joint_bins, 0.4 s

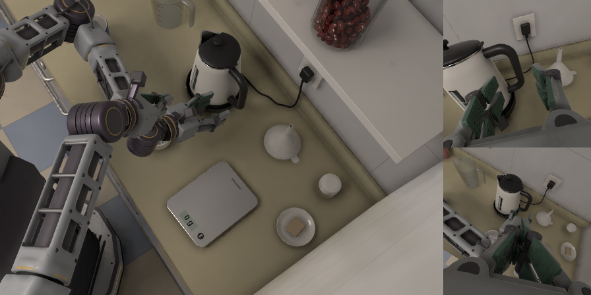R joints 123 3 -96 97 -84 46 -139, 447 297 394, 33 60 -73, 88 -48 0, 0. L joints 24 64 -42 128 -8 -98 94, 554 421 172, 65 67 -36, 73 -68 6, 59. Torso joints 382. Camera 578 -137 1299, 1 37 -93, 98 18 8

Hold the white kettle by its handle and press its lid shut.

done
